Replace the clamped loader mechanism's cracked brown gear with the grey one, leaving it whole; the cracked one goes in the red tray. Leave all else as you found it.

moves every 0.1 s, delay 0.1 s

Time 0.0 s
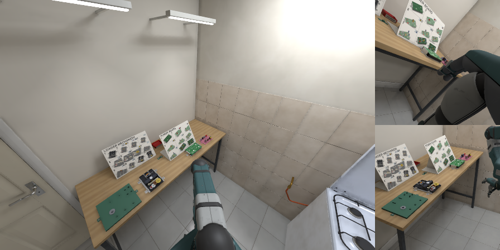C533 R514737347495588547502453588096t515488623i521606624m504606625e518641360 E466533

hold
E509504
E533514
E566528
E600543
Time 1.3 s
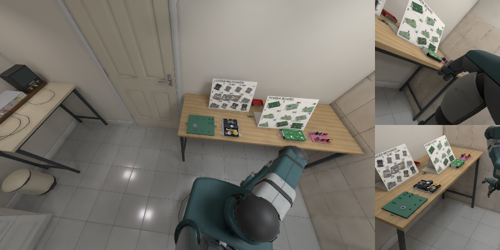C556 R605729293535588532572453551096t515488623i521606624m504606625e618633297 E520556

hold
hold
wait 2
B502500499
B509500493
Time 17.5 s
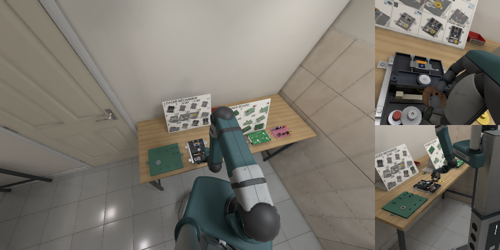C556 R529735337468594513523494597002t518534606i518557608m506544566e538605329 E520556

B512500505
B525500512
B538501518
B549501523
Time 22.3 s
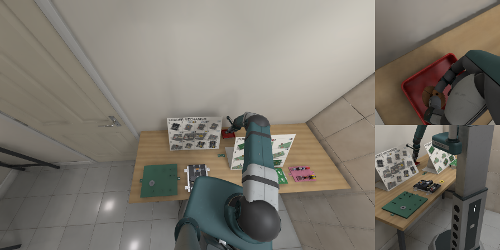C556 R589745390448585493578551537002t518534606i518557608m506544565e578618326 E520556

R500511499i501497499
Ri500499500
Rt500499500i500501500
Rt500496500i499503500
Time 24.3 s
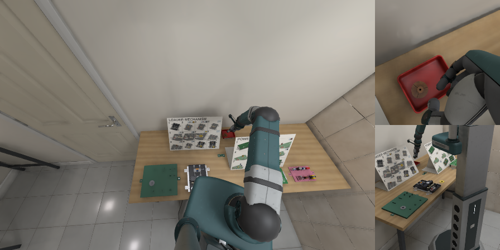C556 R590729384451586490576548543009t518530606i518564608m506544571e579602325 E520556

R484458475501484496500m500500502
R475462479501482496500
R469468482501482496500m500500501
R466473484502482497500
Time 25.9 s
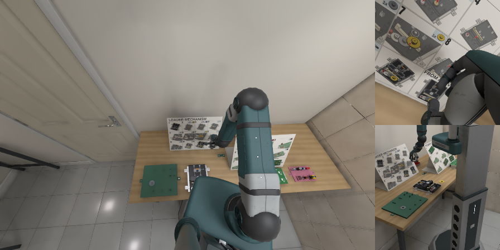C556 R546720349490598485512516598010t518529606i518565608m506544574e552574321 E520556

R471521479508484497500
R471521480508484497500
R473525481507485497500
R476528484507487498500
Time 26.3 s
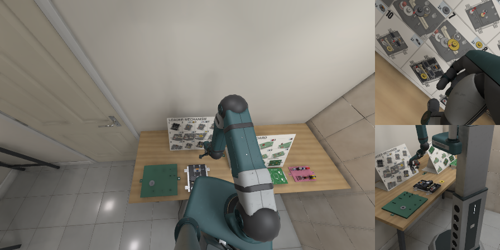C556 R534729341498600495489505599010t518529606i518565608m506544574e542585325 E520556

R484520490504492499500
R493508496
hold
hold
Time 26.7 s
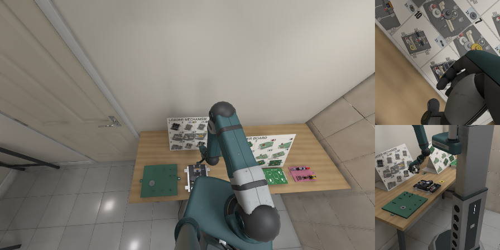C556 R529735338500600500480500598010t518529606i518565608m506544574e536596327 E520556

hold
B493500497
B482500491
B468501484
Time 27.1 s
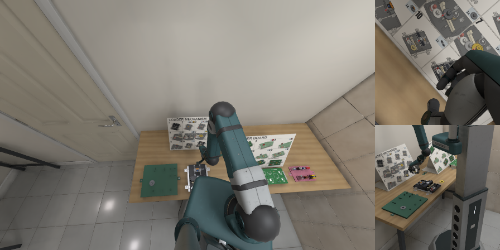C556 R529736337500600499480501598010t518529606i518565608m506544574e535596326 E520556

B456501477
R501499498 B446502473
B439502470
B436502470
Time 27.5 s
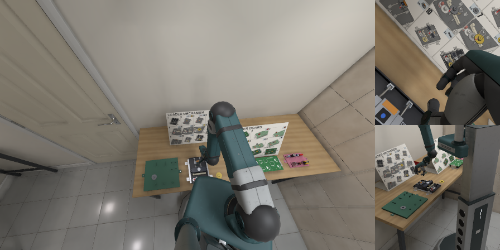C556 R529735338500600499480501598010t518529606i518565608m506544574e535596329 E520556

B435502471
B437502471
B441502473
B450501478
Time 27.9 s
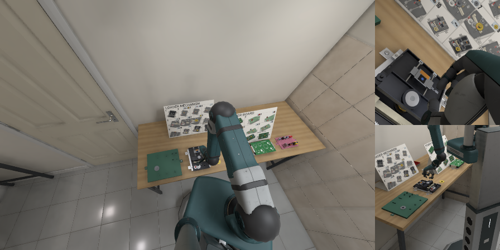C556 R529735338500600500480500598010t518529606i518565608m506544574e536596330 E520556

B460501483
B473501488
R500501502 B486501494
hold
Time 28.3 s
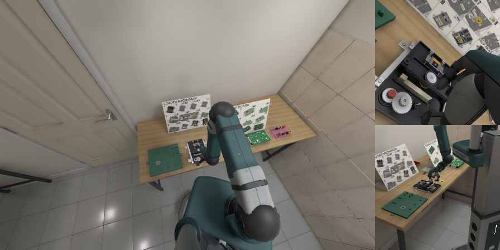C556 R530735338500600500480500598010t518529606i518565608m506544574e536596328 E520556

hold
hold
hold
hold
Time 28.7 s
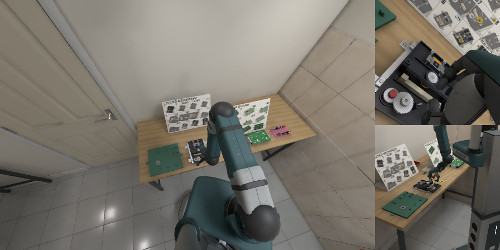C556 R529735338500600499480501598010t518529606i518565608m506544574e535596327 E520556

hold
R479500498500494500500
R457500494500487500500
R446500492500484500500
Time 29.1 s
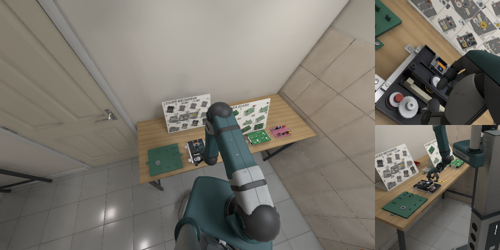C556 R523735337500600500474500597010t518529606i518565608m506544574e532596326 E520556

R446500492500485500500
R446500493500485501500
R446500492500486501500
R445499492500486500500
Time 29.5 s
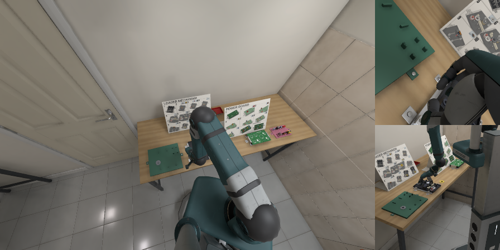C556 R502736335500600500454500589010t518529606i518565608m506544574e516595320 E520556

R445499491500487500500
R445499491500488501500
R446499492500489501500
R446499492500489500500
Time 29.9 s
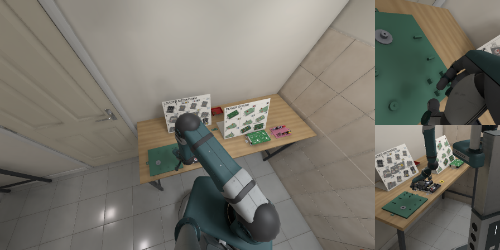C556 R479735332500600500438500579010t518529606i518565608m506544574e502594312 E520556

R445500491500489500500
R446500491500490500500
R448501492500491501500
R455507492500492501500
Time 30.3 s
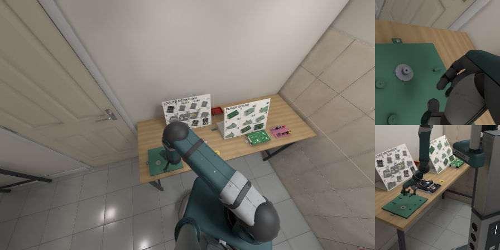C556 R457735329501600500427501568010t518529606i518565608m506544574e493595303 E520556

R464514493500494501500
R479511496
hold
hold
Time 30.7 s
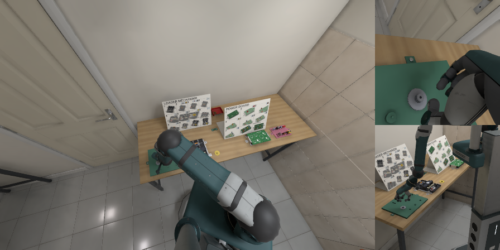C556 R445740327500600500422500563010t518529606i518565608m506544574e487601298 E520556

hold
hold
R499504500498505503500
R499507500495511507500
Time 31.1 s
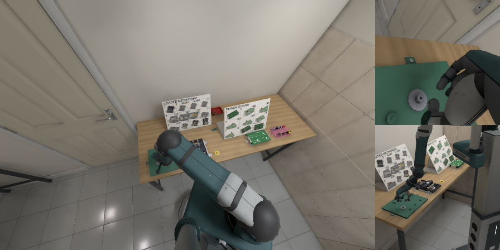C556 R445740327499600500423500564010t518529606i518565608m506544574e487601298 E520556

R499509500494514509500
R499509500494514510500
R500509500494513510500
R500509500494513509500
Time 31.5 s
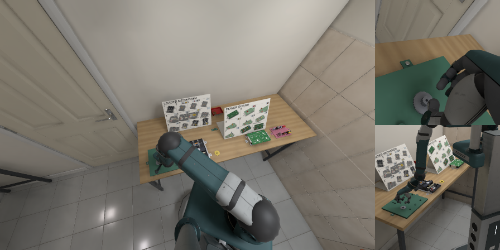C556 R444743327486599492437497577010t518529606i518565608m506544574e486606299 E520556

R500509501494512509500
R500511500495512509500
R500513500496508507500
R500513500498504503500
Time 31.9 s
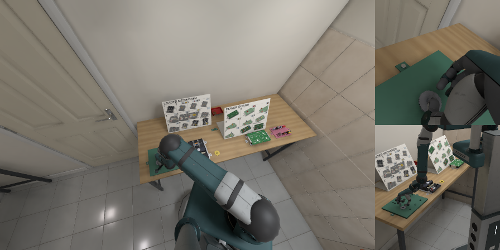C556 R443748326471595488452497587010t518529606i518565608m506544574e487612300 E520556

R500509501
R501505500
hold
hold
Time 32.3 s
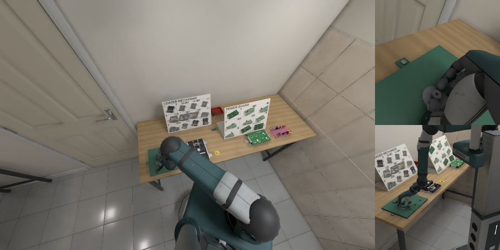C556 R443751326470595487453497588010t518529606i518565608m506544574e487616300 E520556

R500500500t500505500i501495500
hold
hold
Ri500495500
Ri500501500
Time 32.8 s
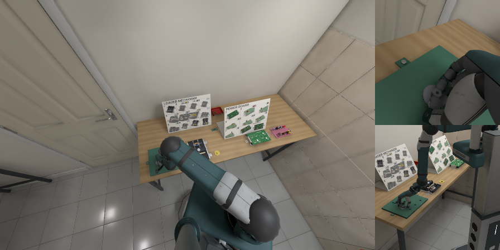C556 R443751327470595488453497588004t518533606i518560608m506544574e487616300 E520556

hold
Rt500499500i500498499
Rt500502499i500494498m500500497
Rt500503498i501493497
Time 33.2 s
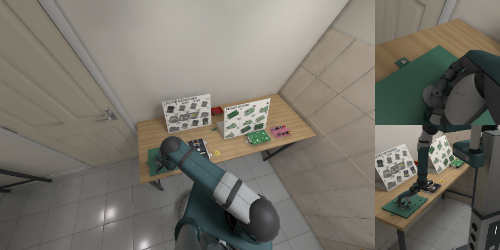C556 R443751326470595487453497588003t518534606i518560608m506544574e487616300 E520556

Rt500504498i501495498m500500497
Rt501505498i501495498m500500497
Rm500500497
Rm500500497
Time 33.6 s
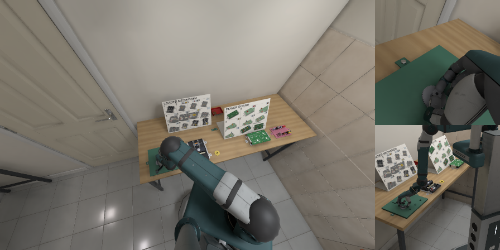C556 R443751326470595488453497588002t518534605i519557607m506544570e487616300 E520556

Rt500505498m500500497
R500498500
R500495500m500500497
R500492500
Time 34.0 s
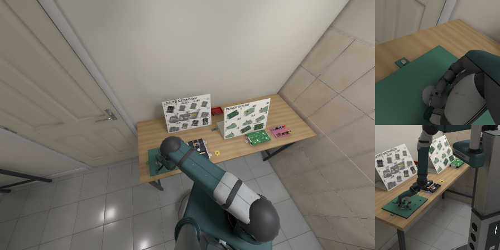C556 R443751326470595488453497588001t518534606i519558608m507544567e487616300 E520556

R500489500
R500486500m500501498
R500484500
R500488500
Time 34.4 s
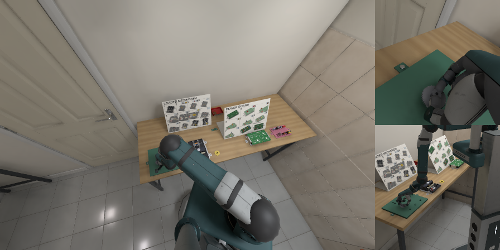C556 R443746327470595488453497588001t518534606i519558608m507544564e487612300 E520556

hold
hold
hold
R517487502500503500500
